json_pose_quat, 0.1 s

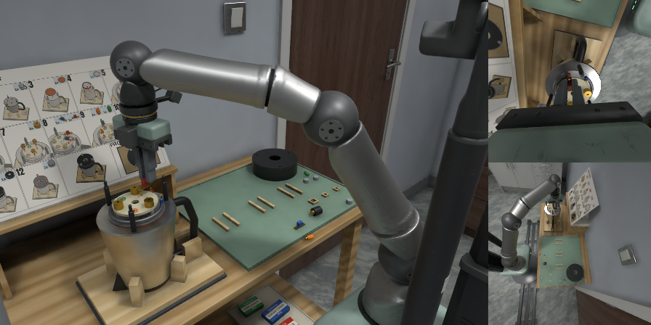R 402 415 253, 0 0 -100, -95 -31 0, 9. Base. Camera -248 683 620, 70 -56 -45, -62 -78 0
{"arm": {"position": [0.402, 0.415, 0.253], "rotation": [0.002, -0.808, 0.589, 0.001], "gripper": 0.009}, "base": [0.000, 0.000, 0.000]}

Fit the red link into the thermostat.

{"arm": {"position": [0.402, 0.415, 0.252], "rotation": [0.002, -0.809, 0.587, 0.001], "gripper": 0.000}}
